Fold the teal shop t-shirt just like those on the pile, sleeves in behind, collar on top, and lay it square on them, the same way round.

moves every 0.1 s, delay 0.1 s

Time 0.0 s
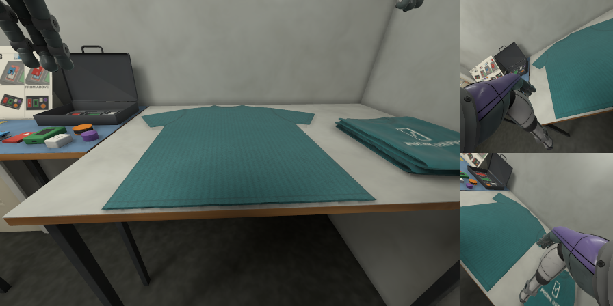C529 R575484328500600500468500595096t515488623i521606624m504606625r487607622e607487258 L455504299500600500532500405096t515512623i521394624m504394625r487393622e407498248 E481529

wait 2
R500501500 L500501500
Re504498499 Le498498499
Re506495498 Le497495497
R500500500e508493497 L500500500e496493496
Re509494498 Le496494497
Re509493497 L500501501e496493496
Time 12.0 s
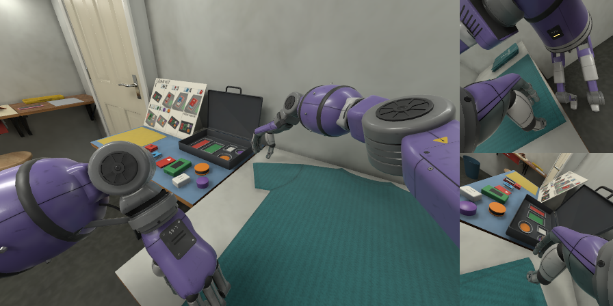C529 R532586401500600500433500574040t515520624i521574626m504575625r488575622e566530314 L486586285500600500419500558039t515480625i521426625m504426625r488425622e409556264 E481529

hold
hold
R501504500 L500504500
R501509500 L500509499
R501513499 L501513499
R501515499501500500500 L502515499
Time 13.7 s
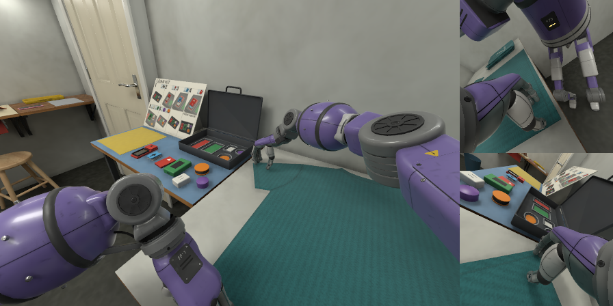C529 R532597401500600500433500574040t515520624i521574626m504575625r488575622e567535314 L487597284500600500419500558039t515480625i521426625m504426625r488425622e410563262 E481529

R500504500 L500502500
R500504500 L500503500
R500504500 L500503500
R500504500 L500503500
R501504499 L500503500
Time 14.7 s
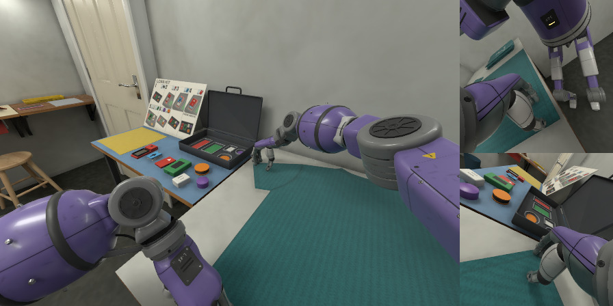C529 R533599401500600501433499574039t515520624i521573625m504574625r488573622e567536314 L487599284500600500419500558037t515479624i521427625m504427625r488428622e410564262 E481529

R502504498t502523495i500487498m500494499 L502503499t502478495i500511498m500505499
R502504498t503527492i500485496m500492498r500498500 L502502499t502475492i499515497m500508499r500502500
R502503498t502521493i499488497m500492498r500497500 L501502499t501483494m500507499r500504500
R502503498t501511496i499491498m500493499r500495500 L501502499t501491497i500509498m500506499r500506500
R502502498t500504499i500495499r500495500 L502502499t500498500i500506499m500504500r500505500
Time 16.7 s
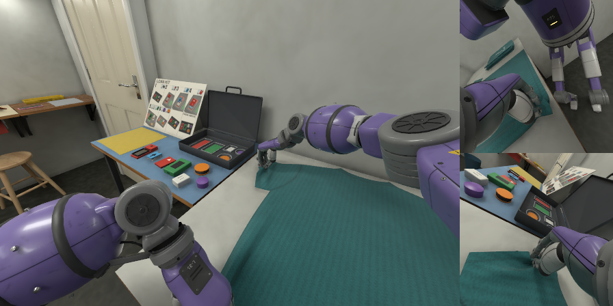C529 R535599398499600501433499574000t515548620i523556625m504553622r488554622e574534312 L491599282500600500419500558000t517456621i522442624m505442624r488444622e411565263 E481529

Rt504517492i497483493r500498500
R501504500t505517492i499482493m501497499 L500503500t502479490i498515494r500501500
L500503500i498516494m500507498r500502500
Rt505518491 Lt502478490
R500505499i497482492m500496498r500499500 Lm500507497
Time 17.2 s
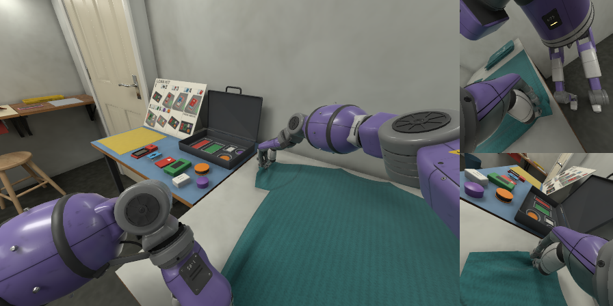C529 R536599398499600501433499574000t515548620i523556625m505552623r488552622e574534312 L491599281500600500419500558000t517457621i521442625m504443624r488446622e411565263 E481529

Lt502477489i499517493
Lm501507497r500501500
Ri500481492
hold
hold
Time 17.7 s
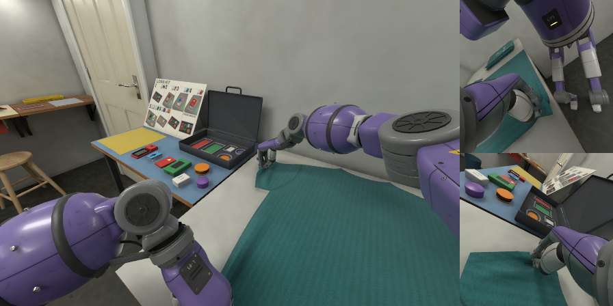C529 R536599398500600501433499574000t515548620i524555625m504552623r488551622e574534312 L491599282500600500419500558000t517456622i521442625m505444625r488447622e411564263 E481529

Rt504517491i494485493m500496498r500499500
Ri493488494m500495498
R501504499
Ri495487494
Ri496486494
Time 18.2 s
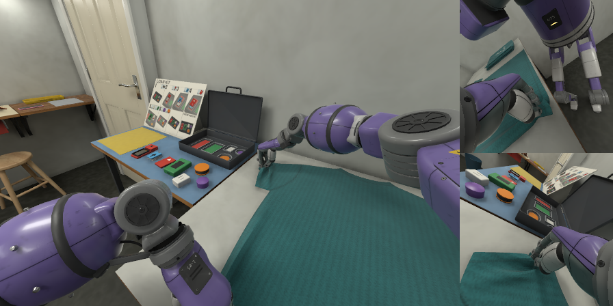C529 R535599397499600501433499574000t513551619i524552624m503553623r488550622e574534313 L491599282500600500419500558000t517456622i521442625m505444625r488447622e411564263 E481529

hold
Rt505516492
Ri498485493
Rm502493497
Rr500499500
hold
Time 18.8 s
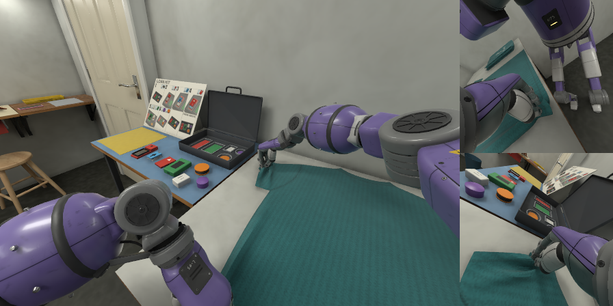C529 R536599398500600501433499574000t512551619i524551625m503554624r488550622e574534312 L491599282500600500419500558000t517456622i521442625m505444625r488447622e411564263 E481529

R500504499 L500503500
R500500500 L500502500
R500494500499499499500m501492497 L500500500501499501500
R501486499499499499500 L501498500
R502478498 L501495500
R505472496500499500500 L502491498
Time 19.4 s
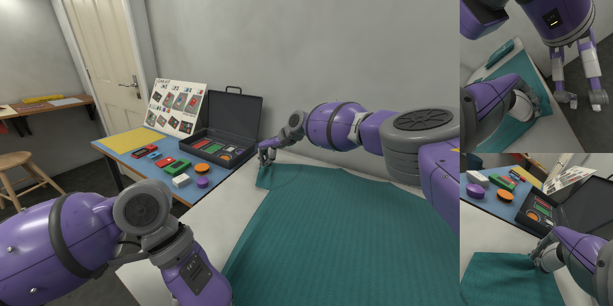C529 R536596397500600500432500573000t513551620i524551625m504554624r488549622e574532312 L491598281499600501418499558000t517456622i521442625m505444625r488447622e411564263 E481529

R508467494500498500500t505517491 L503490498t502477489
R512466492499498500500 L504490497
R516466489499498500500 L505489496
R519469487500498500500 L506489496i499519492m500508496r500501500
R522470484500498500500 L507490495t502477488
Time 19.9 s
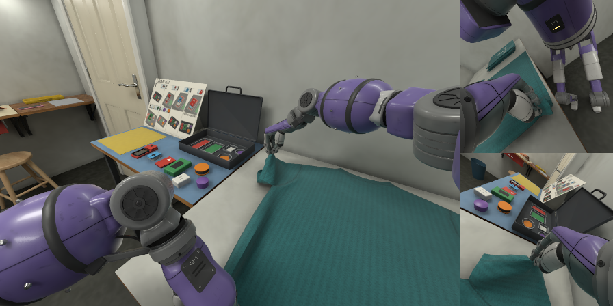C529 R541580394501600500430501571000t513552620i524551625m504554624r488549622e580523308 L493593280499600501418499558000t517456622i521441625m505443625r488447622e412562264 E481529

R524472482 L508492494
R527474481499498500500 L509493494
R529478479499498500500 L509493493
R531481478500498500500 L510494493
R532484476500498500500 L511495492
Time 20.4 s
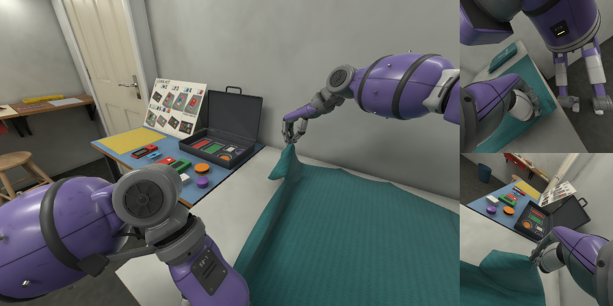C529 R554566384501600500428501569000t513552620i524551625m504554624r488549622e594517299 L497589277499600501418499558000t516456622i521441625m505443625r488448622e414560267 E481529

R532488477499498500500 L510496493
R529492479499498500500 L509497494
R525495482 L508499494
R519497486 L506500495
R513499490499499500500 L504500497
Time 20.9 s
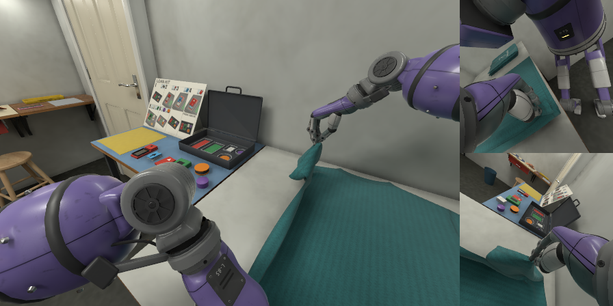C529 R569560373501600500426500567000t513552620i524551625m504554624r488549622e607519288 L502587274499600501418499558000t516456622i521441625m505443625r488448622e417560269 E481529

R507500495
R503500498 L501500499
hold
L500500500
hold
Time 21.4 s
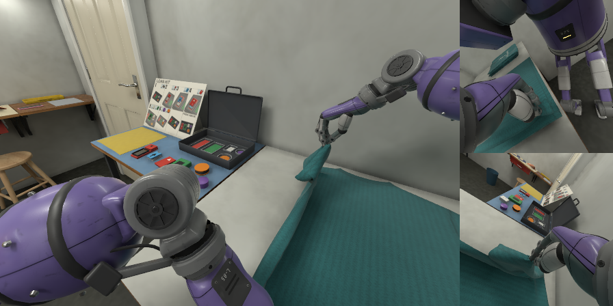C529 R573560370500600499425501566000t513552620i524551625m504554624r488549622e609520286 L503587273499600501418499558000t516456622i521441625m505443625r488448622e418560270 E481529

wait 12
R503500497501500501500 L501499499500501500500
R507499494502500502500 L502499498500501501500
R513500491503500503500 L504499497501501502500
R517501488503499504500 L506500496503500504500
R521502485503499505500 L507500495504500505500
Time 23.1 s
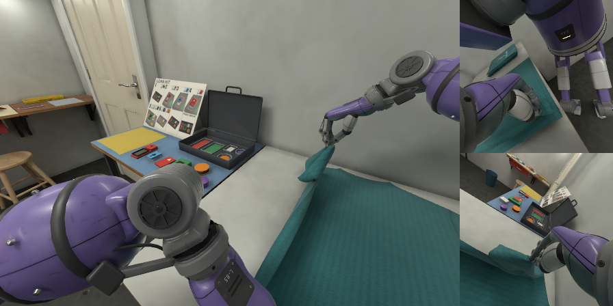C529 R575560369499600501425498566000t513552620i524551625m504554624r488549622e612522283 L503587272498600501419498558000t516456622i521441625m505443625r488448622e419559271 E481529

R524504482504498506500 L508500494505500506500
R527506480505498507500 L509501493505500506500e512487510
R529509479505498507500 L510503492505500507500
R529512479505499507500 L510503493505500507500
R527514480505498507500 L510503493505500507500
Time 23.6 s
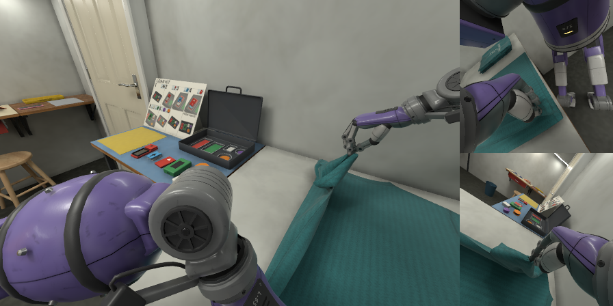C529 R586562361488599509425485564000t513552620i524551625m504554624r488549622e621535271 L507587270489599509420486558000t516456622i521441625m505443625r488448622e425554275 E481529

R526516481505498507500 L509504493505500507500
R524517483505498507500 L509505494506500507500
R523520484505499507500 L508505494506500507500
R521522485505499507500 L507505495505500507500
R519523486505498507500 L506506495505500507500
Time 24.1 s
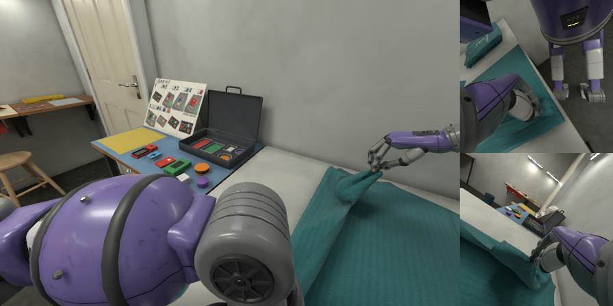C529 R601571351474595519426468559000t513552620i524551625m504554624r488549622e624550259 L512589266475595519423468555000t516456622i521441625m505444625r488448622e435549280 E481529

R517525488506498507500 L506507496505500507500
R515526490506499507500 L506508496505500507500
R513527491505499507500 L505507496505500507500
R509525493505498506500 L504507497505500507500
R507524495505499505500e497512497 L503507498505500506500
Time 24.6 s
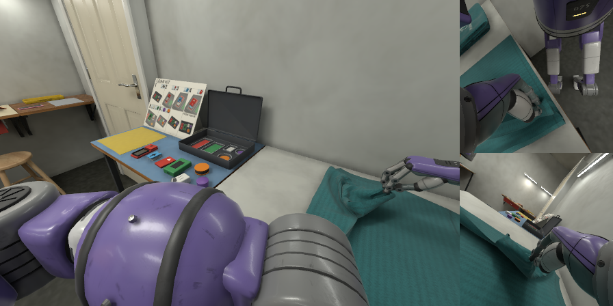C529 R609583345462588527430453553000t513552620i524551625m504554624r488549622e623561253 L514593265463589527428454552000t517456622i521441625m505444625r488448622e445545283 E481529

R505521497504499505500 L502506499504500505500
R503517498503499504500 L501505499503500504500
R501513499503499503500 L501504499502500503500
R501510499502500502500 L500502500502500502500
L500501500
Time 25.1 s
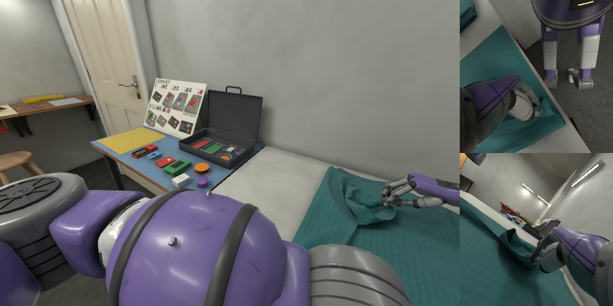C529 R611593343454583533433444548000t513552620i524551625m504554624r488549622e621567252 L515595264455583533433444549000t517456622i521441625m505444625r488448622e452543284 E481529

R500502500 L500501499500500501500
hold
L500500500
hold
hold
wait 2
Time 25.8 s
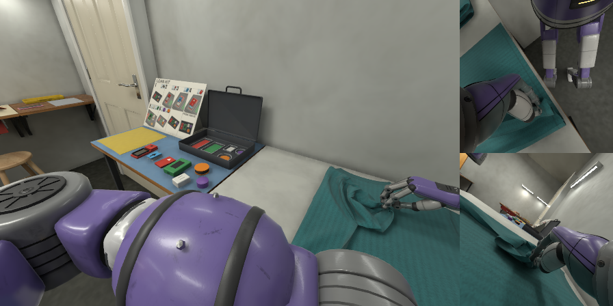C529 R611595343454582534433443548000t513552620i524551625m504554624r488549622e621568252 L515596264454582533433443548000t517456622i521441625m505444625r488448622e453543284 E481529

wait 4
R495492504 L500499500
R489484508 L499498500
R483477512 L499497501
R480475514 L498497501
R481476513500500501500 L499497501
R485482510 L499498501
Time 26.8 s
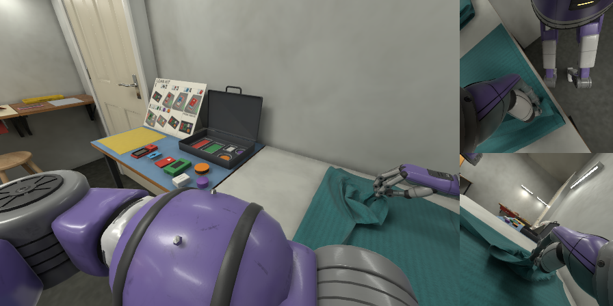C529 R604586348454582533433443548000t513552620i524551625m504554624r488549622e622565254 L515595264454582533433443548000t517456622i521441625m505444625r488448622e453543284 E481529

R492490506e502493503 L499499501
R497497503
R501506499
R505513496 L500501500
R509521494 L499503500
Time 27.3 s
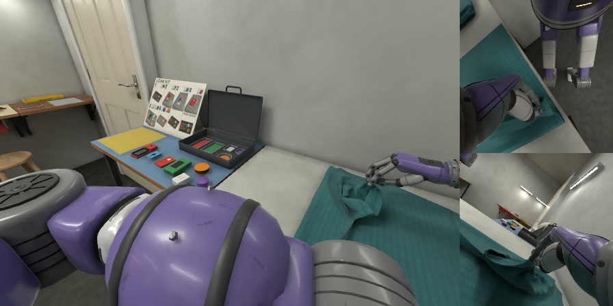C529 R600582351453582533434443548000t513552620i524551625m504554624r488549622e622562256 L514594265454582533433443548000t517456622i521441625m505444625r488448622e452542284 E481529

R511525492 L499504500
R511524492 L500503500
R510519493 L500503500
R506511495
hold
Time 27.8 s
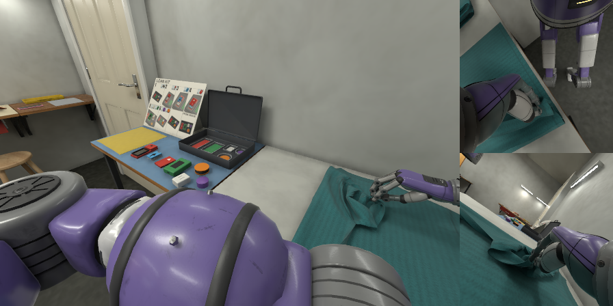C529 R605593347453582534434442548000t513552620i524551625m504554624r488549622e621567254 L514595265454582533433443548000t517456622i521441625m505444625r488448622e452543284 E481529

hold
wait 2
Rt505516491 Li499518493
Rt504506496i496492496m500498498r499505500 Lt501486493i500512495m500503498r500496500
Rt502487503i497506500m500508500r500510500 Lt499505500i501499499m499494500r500489500
Rt502476505i498516501m500514501r500522502 Lt499518502i501491500m499488501r500485500
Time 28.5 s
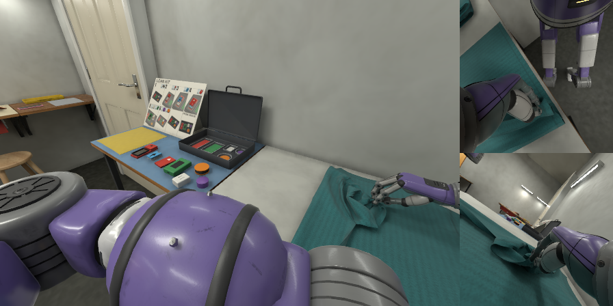C529 R606594346453582534434443548000t512551619i523552625m504554624r487551622e621568254 L514596265454582533433443548000t516456622i521441625m505443625r488446622e452543284 E481529

Rt503472506i499517501r500516500 Lt498521502i500488500m500488500r500490499
Rt504476503i498514500m500508501r500510499 Lt499517502r500492500
Rt501491500i499505500 Lt500506501i500496500m500497500r500496500
Rt500498500m500502500
Rt499502500 Lm500499501
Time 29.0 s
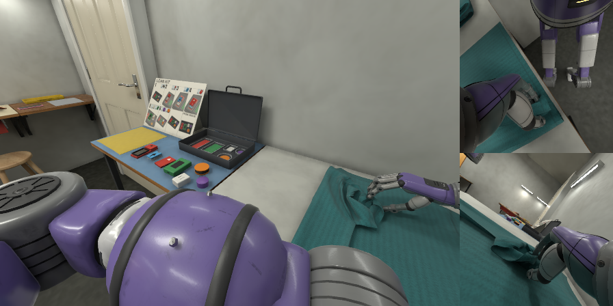C529 R606594346453582533434443548032t515523624i521570625m504569625r487570622e621568254 L514596265454582533433443548030t515476625i521431625m504431625r488430622e452543284 E481529

L501500500i500500501
R501500500t500501500
L501499499501500500500
hold
R501499499 L501500499
L501500499
R501500499 L502499499
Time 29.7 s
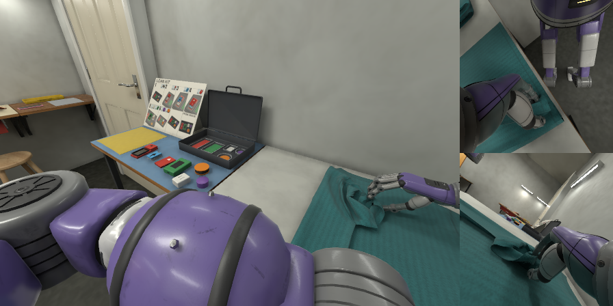C529 R606593346453582534434442548030t515524624i521570625m504570625r487570622e621568254 L514595264454582534433443548030t515476625i521431626m504431625r488430622e452543284 E481529

R502500499 L502499499
R502500498500500499500 L502499499
R503499498499500498500 L502499498499500499500
R505499497497500496500 L504499497498500497500
R508499495496499495500 L506499496497500496500
